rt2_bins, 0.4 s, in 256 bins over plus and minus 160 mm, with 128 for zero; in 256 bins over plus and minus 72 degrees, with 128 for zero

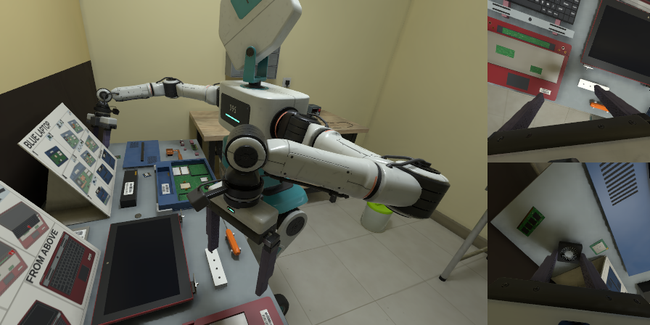R 581 -477 24, 25 20 -95, -64 77 0, 55. L 347 412 117, 0 0 -100, 28 -96 0, 128. Base. Camera 526 684 512, -49 -75 -45, -86 50 9

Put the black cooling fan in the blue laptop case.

0 67 154 149 128 128 134 165 128 128 128 128 128 128 0 128 128 128
